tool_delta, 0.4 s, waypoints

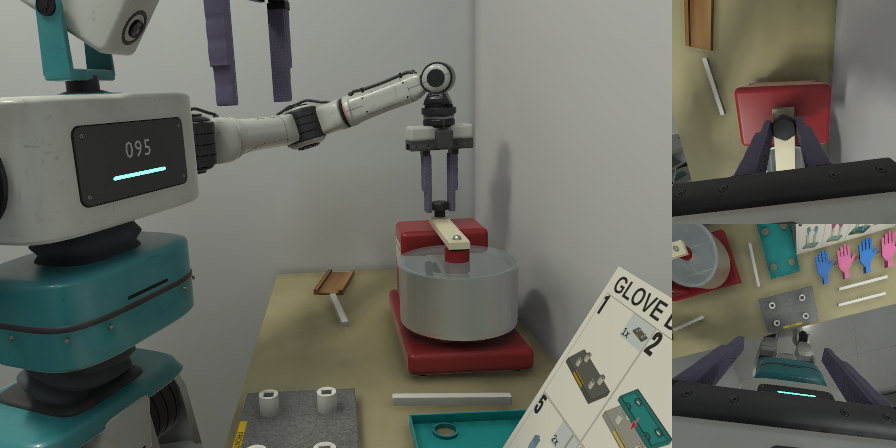R -100 -4 765, 0 100 0, -38 0 -92, 128. L 204 239 1211, 0 100 1, 99 0 11, 37. Base. Camera 1281, -1 22 98, 100 5 0

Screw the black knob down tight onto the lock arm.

R500500500 L500500501501500595490 B500500500
